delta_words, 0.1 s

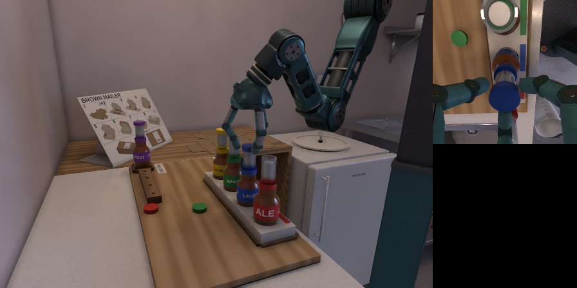R 83 201 668, -1 100 -4, 98 0 -21, 42, tips 0 -30 151, 25 14 151, -26 15 152. Base. Camera 1314, 0 28 96, 100 0 0

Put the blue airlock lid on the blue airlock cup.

R left 1 up 16 away 3 ccw 1 open 16t500493501i508505501m493504500 B500500500
